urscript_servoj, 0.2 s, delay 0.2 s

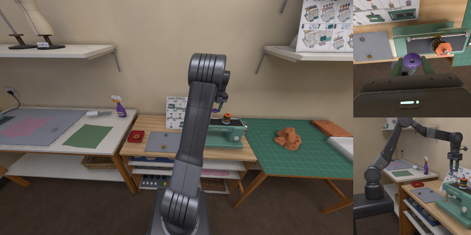R joints 15 40 62 0 78 -16, 604 -213 321, 0 0 -100, 1 -100 0, 48. Torso joints 482. Base. Camera -82 5 776, 79 5 -62, 7 -100 0
servoj([0.2611, 0.6900, 1.0800, 0.0013, 1.3687, -0.2735])
rq_move(143)
set_torso([0.482])
set_base([0.000, 0.000, 0.0000])

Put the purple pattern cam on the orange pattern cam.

servoj([0.3931, 0.7854, 0.8841, 0.0017, 1.4710, -0.4048])
rq_move(166)
set_base([0.000, 0.000, -0.0002])
